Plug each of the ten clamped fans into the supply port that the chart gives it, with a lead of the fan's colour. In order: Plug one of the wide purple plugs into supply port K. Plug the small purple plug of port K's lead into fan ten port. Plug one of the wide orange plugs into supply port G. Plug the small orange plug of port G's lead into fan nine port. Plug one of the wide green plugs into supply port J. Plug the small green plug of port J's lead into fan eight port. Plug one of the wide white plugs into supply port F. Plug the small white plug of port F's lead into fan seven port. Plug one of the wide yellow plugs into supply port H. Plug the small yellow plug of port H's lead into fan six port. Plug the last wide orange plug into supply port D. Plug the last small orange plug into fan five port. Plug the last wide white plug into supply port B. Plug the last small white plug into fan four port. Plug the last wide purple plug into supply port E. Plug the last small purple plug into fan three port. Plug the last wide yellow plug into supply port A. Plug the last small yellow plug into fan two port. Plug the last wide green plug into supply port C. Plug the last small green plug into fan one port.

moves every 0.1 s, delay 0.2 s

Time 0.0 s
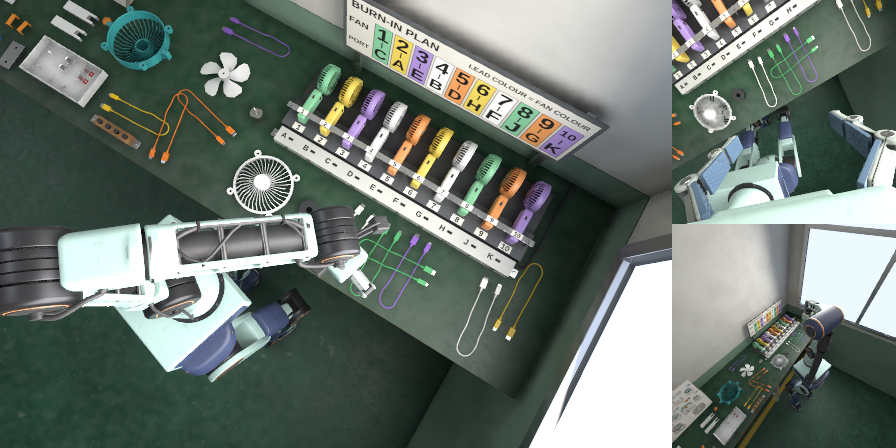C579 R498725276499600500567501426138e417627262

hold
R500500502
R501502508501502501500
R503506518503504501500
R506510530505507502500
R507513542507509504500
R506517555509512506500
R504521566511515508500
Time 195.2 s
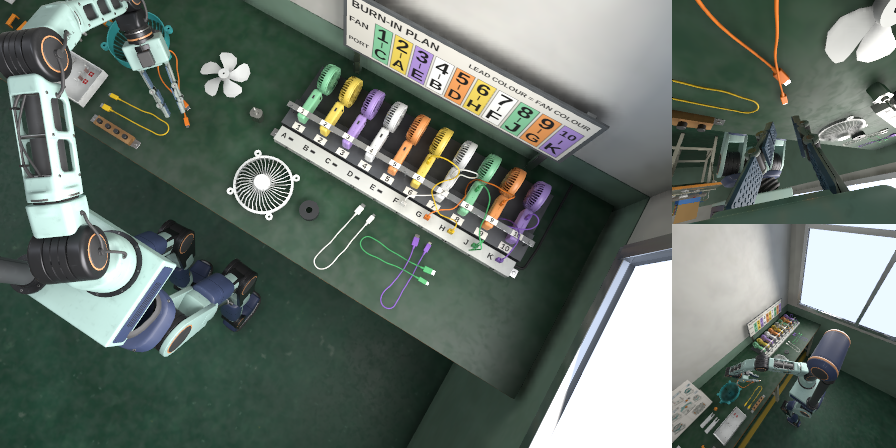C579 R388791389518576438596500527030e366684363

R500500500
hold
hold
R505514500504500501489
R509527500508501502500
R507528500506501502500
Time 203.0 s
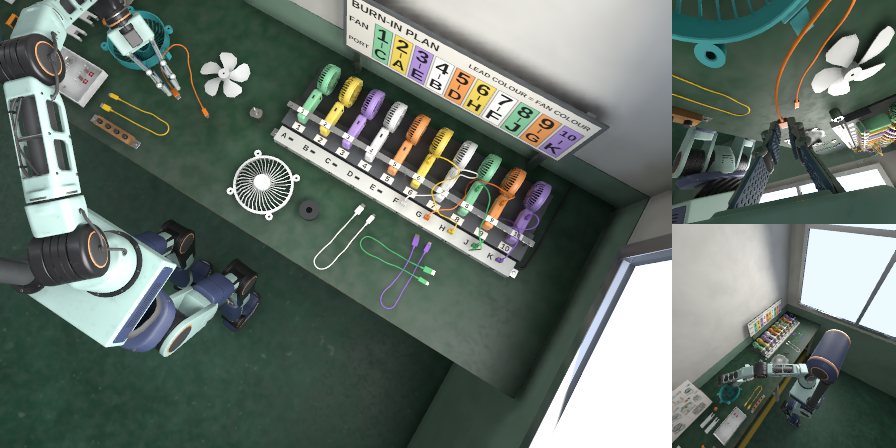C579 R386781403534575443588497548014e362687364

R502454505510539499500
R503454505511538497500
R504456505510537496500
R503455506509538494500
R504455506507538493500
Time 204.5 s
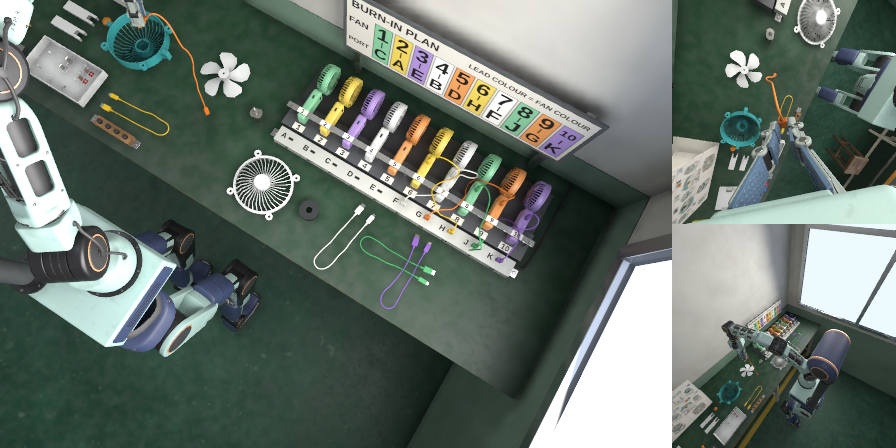C579 R398709403485597483495482402015e373645334

R535492463500509494500
R541495456501507494500
R543496452501506495500
R543496450500505495500
R543496450500505494500
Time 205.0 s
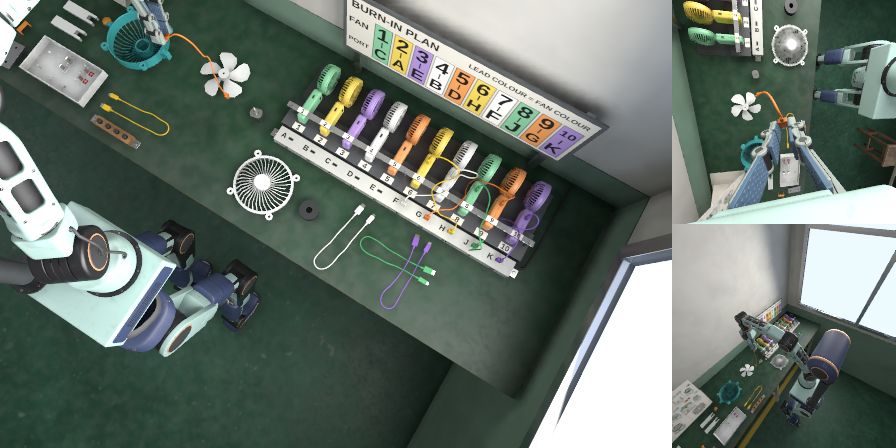C579 R418704383493599487471485406015e375635317

R544497450500505494500
R544496448500505495500
R543496449499505495500
R543496450499506494500
R543496449499506494500
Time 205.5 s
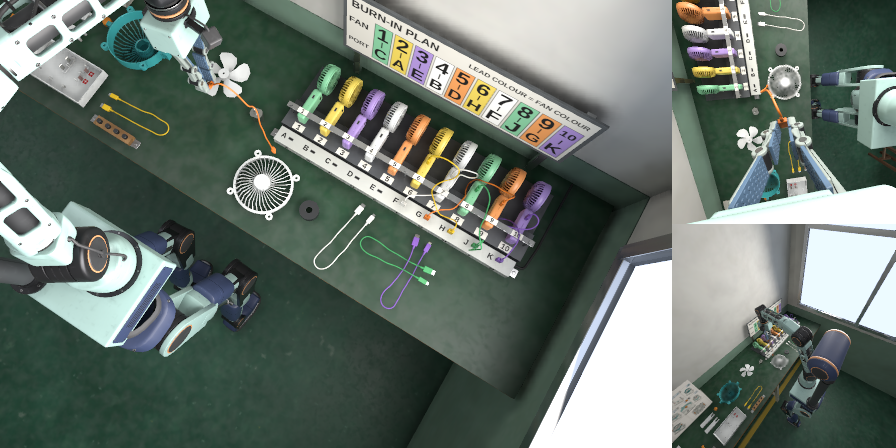C579 R441702356500599488460489409015e379630301

R543496449500506495500
R544496449500506494500
R543497449499506494500
R542497449499505494500e506501504
R543496449499506494500e509503509
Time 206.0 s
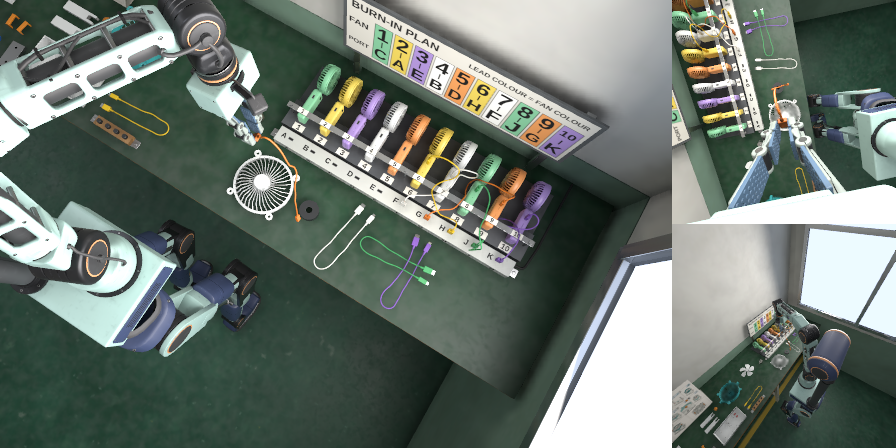C579 R465700328509599488449494414015e382629294

R542496451498506494500
R541496453498506494500
R538496456499505495500
R535497460499505495500
R531498465499504496500
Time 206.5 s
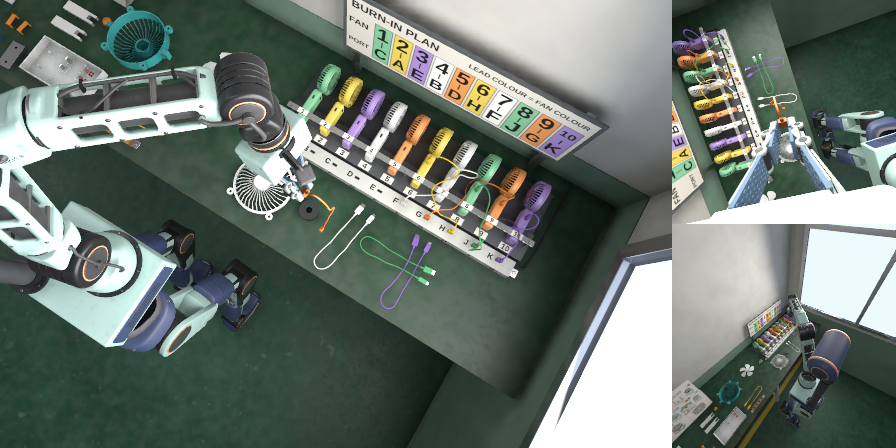C579 R487698301516598485440497420015e390631300

R525498471499502497500
R522499475499501497500
R518500480
R513500485
R509500489
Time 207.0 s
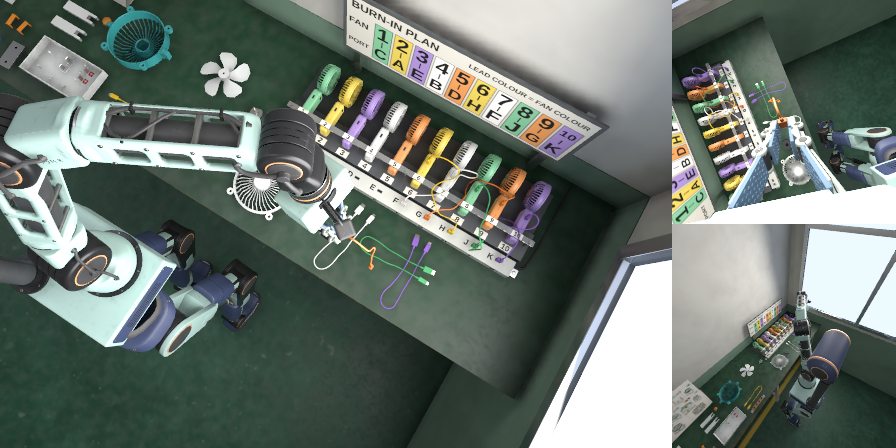C579 R502697284520596483436500423015e401635303

R505500493
R502499498
hold
hold
hold
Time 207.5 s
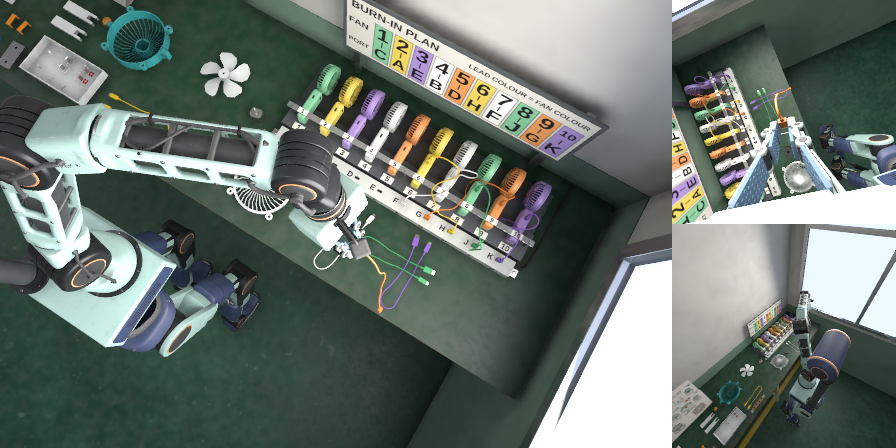C579 R505697280521596483436500423015e404636303

hold
hold
hold
hold
hold
